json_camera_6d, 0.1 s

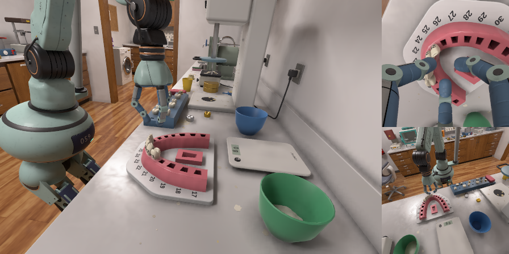R -95 -24 509, -2 92 38, 100 0 5, 27, tips 0 -22 147, 19 11 146, -19 11 146. Base. Camera 326, 7 -90 -43
{"arm": {"position": [-0.095, -0.024, 0.509], "rotation": [-0.045, -0.385, 0.922, 0.999, 0.001, 0.049], "gripper": 0.027, "thumb": [0.000, -0.022, 0.147], "index": [0.019, 0.011, 0.146], "middle": [-0.019, 0.011, 0.146]}, "base": [0.000, 0.000, 0.000]}

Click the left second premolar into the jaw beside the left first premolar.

{"arm": {"position": [-0.104, -0.054, 0.568], "rotation": [0.125, -0.377, 0.918, 0.992, 0.053, -0.113], "gripper": 0.027, "thumb": [0.000, -0.021, 0.147], "index": [0.019, 0.011, 0.146], "middle": [-0.018, 0.011, 0.146]}, "base": [0.000, 0.000, 0.000]}
